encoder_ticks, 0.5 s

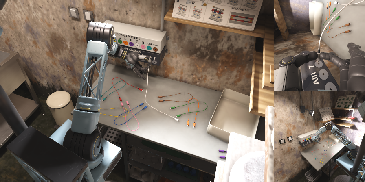R joints -20 48 8 92 -75 80 -35, 808 77 248, 33 -86 -40, -6 40 -91, 4, tips 0 -17 157, 30 98 175, 0 11 159, -30 106 172. Torso joints 594. Base. Camera -249 -486 1239, 59 37 -72, 52 -85 -2
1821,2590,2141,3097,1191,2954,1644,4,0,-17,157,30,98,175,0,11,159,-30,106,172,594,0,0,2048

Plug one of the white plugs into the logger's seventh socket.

1831,2614,2132,3059,1182,2941,1618,0,0,1,147,30,98,175,0,-16,139,-30,108,170,595,0,0,2048
